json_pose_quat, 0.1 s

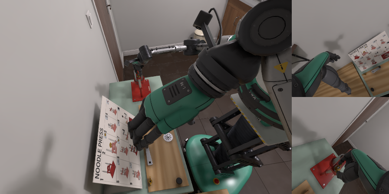R 533 -424 237, 0 0 -100, 34 -94 0, 10, tips 10 29 123, 16 65 125, 6 44 68, -10 40 60, -21 40 54. L 513 155 561, 0 0 -100, -100 0 0, 96, tips 15 12 123, 21 -106 124, 4 -106 125, -13 -107 122, -28 -104 102. Base. Camera 553 306 837, -4 -66 -75, -98 17 -9
{"right": {"position": [0.533, -0.424, 0.237], "rotation": [0.000, 0.985, 0.174, 0.001], "gripper": 0.010, "thumb": [0.010, 0.029, 0.123], "index": [0.016, 0.065, 0.125], "middle": [0.006, 0.044, 0.068], "ring": [-0.010, 0.040, 0.060], "little": [-0.021, 0.040, 0.054]}, "left": {"position": [0.513, 0.155, 0.561], "rotation": [0.001, -0.707, 0.707, 0.001], "gripper": 0.096, "thumb": [0.015, 0.012, 0.123], "index": [0.021, -0.106, 0.124], "middle": [0.004, -0.106, 0.125], "ring": [-0.013, -0.107, 0.122], "little": [-0.028, -0.104, 0.102]}, "base": [0.000, 0.000, 0.000]}

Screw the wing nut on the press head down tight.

{"right": {"position": [0.531, -0.425, 0.237], "rotation": [0.001, 0.989, 0.146, 0.001], "gripper": 0.000, "thumb": [0.015, 0.035, 0.123], "index": [0.016, 0.060, 0.124], "middle": [0.006, 0.044, 0.066], "ring": [-0.010, 0.040, 0.059], "little": [-0.021, 0.040, 0.053]}, "left": {"position": [0.512, 0.155, 0.562]}}
